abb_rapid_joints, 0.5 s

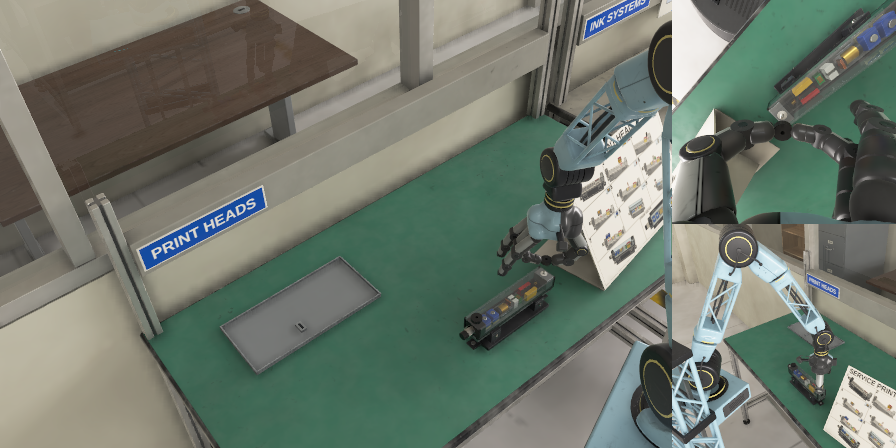R joints 46 19 4 131 1 30 -71, 416 -309 120, 2 3 -100, 89 46 3, 19, tips 0 -24 157, 30 95 176, 0 19 160, -30 94 176. Torso joints 479. Base. Camera 107 789 1279, 47 -56 -68, -81 -57 -8
MoveAbsJ [45.8,19.4,4.2,130.9,1.2,29.9,-70.5], vmax, fine, tool0;
g_MoveTo 19.3;
Set_thumb [0.0,-23.9,157.1];
Set_index [30.3,95.0,176.2];
Set_middle [0.0,18.7,159.7];
Set_ring [-30.3,94.3,176.3];
Set_torso [478.5];
Set_base [0.0,0.0,0.0];

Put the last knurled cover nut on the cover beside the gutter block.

MoveAbsJ [45.2,20.5,3.7,131.7,0.6,27.4,-69.6], vmax, fine, tool0;
g_MoveTo 4.5;
Set_thumb [0.0,-19.5,155.2];
Set_index [30.3,94.9,176.3];
Set_middle [0.0,12.1,157.2];
Set_ring [-30.3,94.2,176.8];
